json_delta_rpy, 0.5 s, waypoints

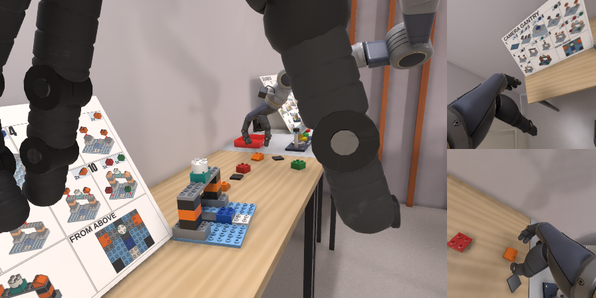R 410 -553 65, 0 1 -100, 87 -49 -1, 56, tips 15 11 124, 24 82 125, 6 82 125, -10 40 66, -21 39 59. L 349 309 260, 0 0 -100, -100 0 0, 96, tips 15 12 123, 21 -106 124, 4 -106 125, -13 -107 122, -28 -104 102. Base. Camera 312 394 296, 21 -94 -26, -98 -21 -5

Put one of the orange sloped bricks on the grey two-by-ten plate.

{"right": {"position": {"x": -0.2, "y": -6.0, "z": -14.0}, "rotation": {"roll": -0.4, "pitch": 0.1, "yaw": -0.5}, "thumb": {"thumb_x": 0.2, "thumb_y": 0.5, "thumb_z": -0.1}, "index": {"index_x": 0.0, "index_y": 0.2, "index_z": 0.0}, "middle": {"middle_x": -0.2, "middle_y": -0.7, "middle_z": -0.1}, "ring": {"ring_x": -0.1, "ring_y": -0.1, "ring_z": -0.1}, "little": {"little_x": 0.1, "little_y": 0.1, "little_z": -0.4}}, "left": {"position": {"x": -0.1, "y": 0.1, "z": -0.2}}, "base": {"forward": 0.1, "left": -0.1, "turn_left": 0.0}}
